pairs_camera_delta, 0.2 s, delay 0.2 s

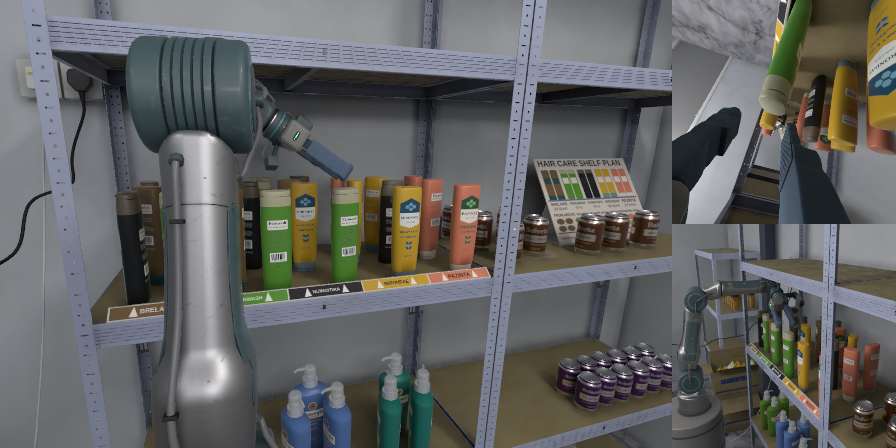R 3 -116 804, 77 51 38, -32 -20 93, 53. Base. Camera 1333, 1 -98 -22

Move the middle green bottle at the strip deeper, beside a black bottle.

position x=-90 y=+6 z=-28 rotation rx=-0.1 ry=-1.3 rz=+0.2 | base forward=+0 left=+0 turn_left=+0.0
